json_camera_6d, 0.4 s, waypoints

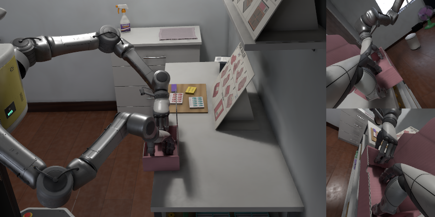R -14 185 1409, 6 87 49, 55 -44 72, 74, tips 11 6 134, 25 96 135, 7 97 135, -11 97 132. L -14 105 1522, 6 96 26, -1 -26 97, 39, tips 15 -27 134, 25 -82 135, 7 -82 135, -11 -80 131. Base. Camera 1659, -5 -87 -48
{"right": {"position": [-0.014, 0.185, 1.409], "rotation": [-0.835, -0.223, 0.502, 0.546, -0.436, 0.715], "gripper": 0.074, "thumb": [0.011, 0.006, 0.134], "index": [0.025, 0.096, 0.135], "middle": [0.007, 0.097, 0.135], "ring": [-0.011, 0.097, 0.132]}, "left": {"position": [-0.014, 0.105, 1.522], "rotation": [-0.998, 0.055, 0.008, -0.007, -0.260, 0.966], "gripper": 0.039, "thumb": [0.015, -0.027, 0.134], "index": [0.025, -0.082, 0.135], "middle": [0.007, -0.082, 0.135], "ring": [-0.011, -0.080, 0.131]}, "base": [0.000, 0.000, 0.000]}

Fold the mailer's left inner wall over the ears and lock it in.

{"right": {"position": [-0.015, 0.198, 1.415], "rotation": [-0.839, -0.230, 0.493, 0.542, -0.430, 0.722], "gripper": 0.059, "thumb": [0.012, 0.014, 0.134], "index": [0.025, 0.096, 0.135], "middle": [0.007, 0.094, 0.136], "ring": [-0.011, 0.097, 0.132]}, "left": {"position": [-0.011, 0.111, 1.532], "rotation": [-0.998, 0.055, 0.008, -0.016, -0.422, 0.907], "gripper": 0.033, "thumb": [0.016, -0.032, 0.134], "index": [0.025, -0.082, 0.135], "middle": [0.007, -0.082, 0.135], "ring": [-0.012, -0.081, 0.131]}, "base": [0.000, 0.000, 0.000]}
